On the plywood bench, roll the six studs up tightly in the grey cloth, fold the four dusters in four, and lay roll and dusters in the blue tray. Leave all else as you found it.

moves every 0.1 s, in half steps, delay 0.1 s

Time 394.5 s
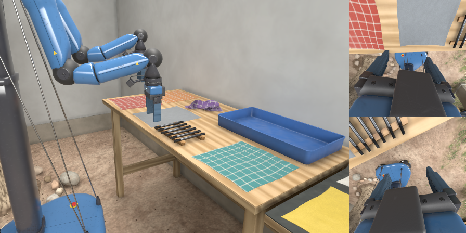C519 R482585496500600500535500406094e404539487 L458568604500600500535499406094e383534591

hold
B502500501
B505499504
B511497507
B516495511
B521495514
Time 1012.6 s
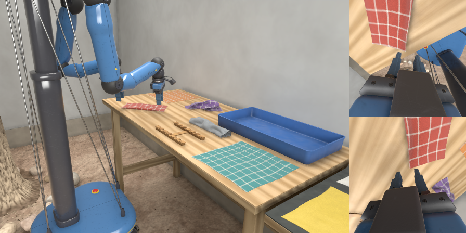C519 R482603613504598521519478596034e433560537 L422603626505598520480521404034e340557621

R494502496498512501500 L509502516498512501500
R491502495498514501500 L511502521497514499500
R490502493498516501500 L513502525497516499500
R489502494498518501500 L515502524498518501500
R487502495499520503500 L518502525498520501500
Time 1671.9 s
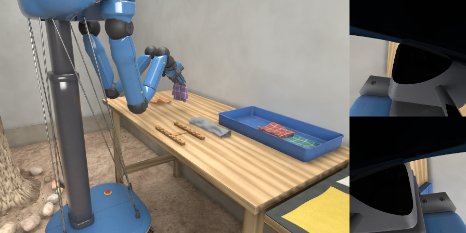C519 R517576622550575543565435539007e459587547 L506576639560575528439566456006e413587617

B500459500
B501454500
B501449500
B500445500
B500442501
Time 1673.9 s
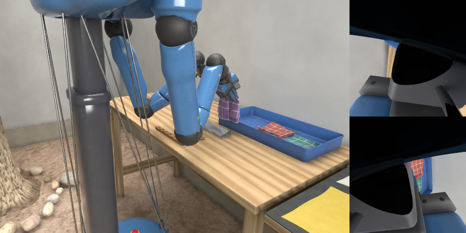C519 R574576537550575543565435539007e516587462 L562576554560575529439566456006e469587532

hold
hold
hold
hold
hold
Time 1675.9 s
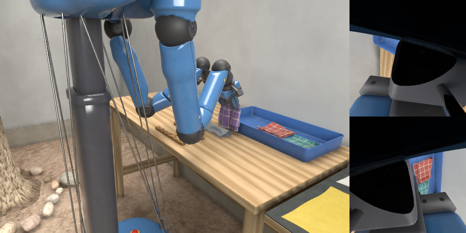C519 R577587540543582537571444542007e518586463 L565587557553582522432556453006e471587534

R524512516496500506500 L525510517496502506500
R524510516496500506500 L525510517496502506500
R524510516494500507500 L524510516496500506500
R524510516494500507500 L524512516496500506500
R523512514496500506500 L524512516495500509500
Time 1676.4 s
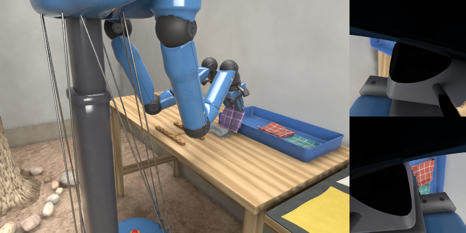C519 R584590544537587533575451544007e523583469 L572590561548586518428550452006e478584537

R522514515496500506500 L522512515494500507500
R522512515496500506500 L519514514496500506500
R521512513496500506500 L519514514496500506500
R521514513496500506500 L521514513496502506500
R521514513496500506500 L521514513496502506500
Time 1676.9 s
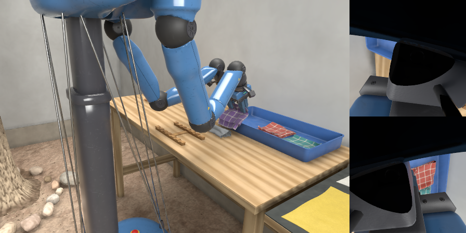C519 R590594548532590530578457546007e529580474 L579594565542590514425543450006e485580540

R521514513496498506500 L521514513496500506500
R521514513496498506500 L519514514496500506500
R519516514496500506500 L520514515496500506500
R521514513496500506500 L522516515496500506500
R521516513496500506500 L521516513496500506500
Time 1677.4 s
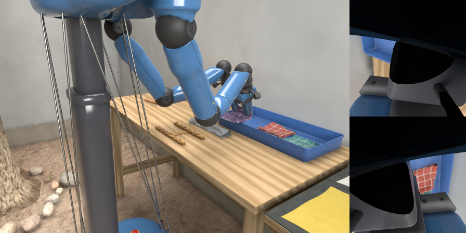C519 R595599552526593526580464548007e534576479 L585599569536593510422536449006e492576543

R521516513496500506500 L521516513496500506500
R521516513496500506500 L521516513496502506500
R521516513498500505500 L519516514496502506500
R519514514498500505500 L520516515498500505500
R521514513497500503500 L522514515499500503500
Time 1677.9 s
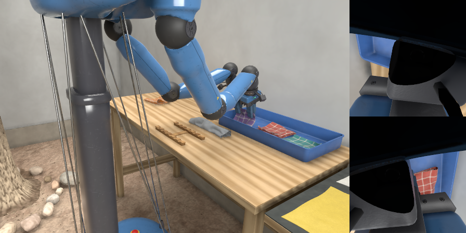C519 R601604556520595523582471550007e540570483 L590604573530595506420529448006e499571546

R521514513497500503500 L521512513499500503500
R521514513 L518514512499500503500
R521512513499500503500 L519514514499500503500
R519512514 L521514513498500501500
R519512514499500503500 L519512514498500501500
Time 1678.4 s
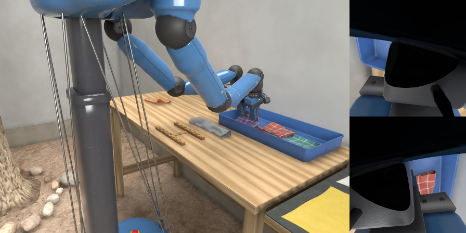C519 R607608560517596520583475550007e545564488 L596608577528596505419526448006e505565549

R518514512 L519512514499500503500
R521510513 L519510514
R520508511 L518508512
R518506512 L518508512
R519506514 L519508514501500497500
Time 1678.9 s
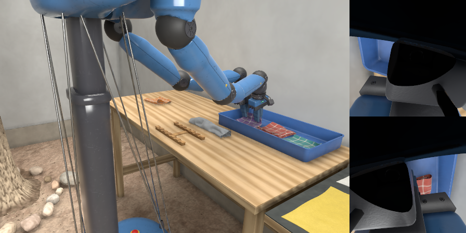C519 R613611563516597520583476550007e550558492 L602611580526596504418524448006e510558552

R521506513501500497500 L522506515
R521506513503500497500 L521504513501500497500
R520504511503500497500 L518504512503500497500
R517504510502500495500 L516504511502500495500
R513502510502500495500 L513502510502500495500
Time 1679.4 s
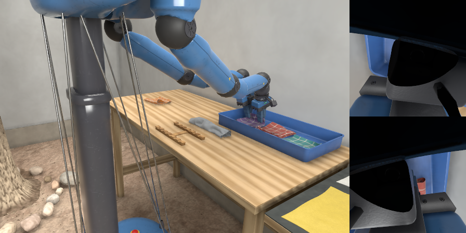C519 R619613567518596521582473550007e554551495 L607613584529596505419527448006e515552554

R510502507503500497500 L510500509503500497500
R506498504 L506500504
hold
hold
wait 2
R501500502500500500503 L501500502500500500503
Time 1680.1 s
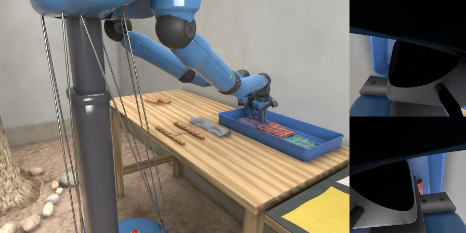C519 R620613568520595523582471550007e555549496 L609613585531595506420529448006e516549555

R503500503500500500516 L503500503500500500517
R506500504 L506500504
R508500503502500499523 L509500505501500497524
R509500505501500497500 L509500505
R510500507501500497500 L509498505501500497500
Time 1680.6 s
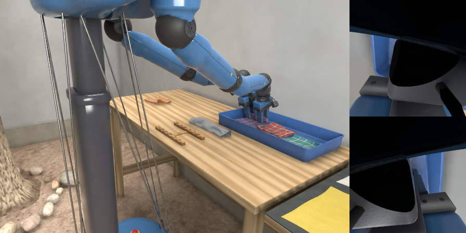C519 R622614569521595523582470549030e556546497 L611614586531595507420530448030e518547555

R508498508 L510498507
R510498507501500497500 L510500507504500498500
R512498508503500497500 L511498506503500497500
R512498508503500497500 L511500506503500497500
R511498506503500497500 L510498509503500497500
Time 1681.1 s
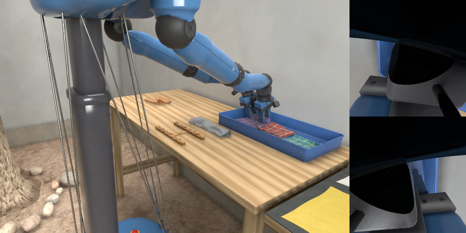C519 R625614571523594524581468549030e558540499 L613614588533594508421533449030e520542556

R510500507503500497500 L510498507
R506500504 L506500504501500497500
R504496505501500497500 L505496502
R503496501501500497500 L503496501501498497500
R500490500 L503488501
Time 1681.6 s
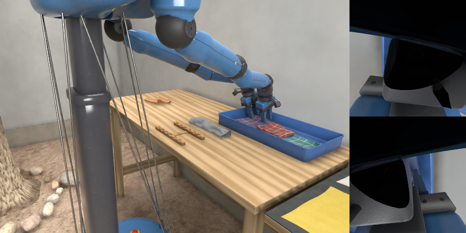C519 R627614572525593526580465548030e560534501 L616614589535593510421535449030e523537557

R499484498 L497484499
R500474500 L497474499502500499500
R497468499501500497500 L497470499
R497466499 L499466498
R497466499 L499464498
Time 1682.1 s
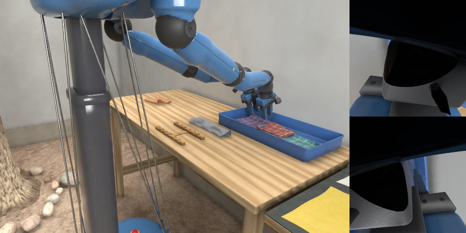C519 R627608572527593527580463548030e558542498 L616608590537592511422537449030e520543556

R499462498 L497464499
R499464498 L497464499499500498500
R497468499 L498468501
R497472499 L498472501
R498478501 L499476498
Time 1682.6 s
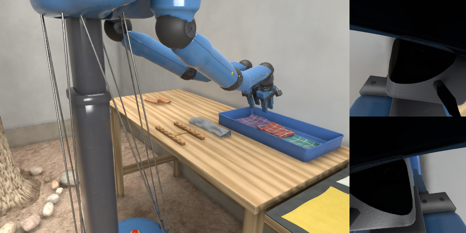C519 R627599572527592527579463548030e557545497 L615599589538592511423538449030e518546556

R500488500 L499488498
hold
L500500500
hold
R500498500 L500498500
R500488500e499492498 L500490500e500490500
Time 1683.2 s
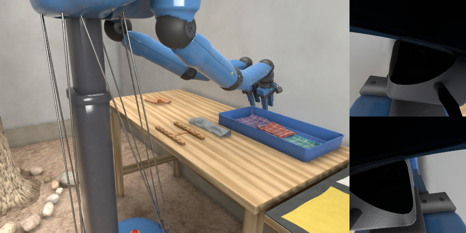C519 R626596572527593527580463548030e557545497 L615596589537592511423537449030e518546556

R500474500e499478498 L500474500e500476500
R499460498e499466498 L499458498e500466500
R497448499e500462500 L497448499e500460500
R497452499e500460500 L497452499e500460500
R500460500e500460500 L500458500e500460500
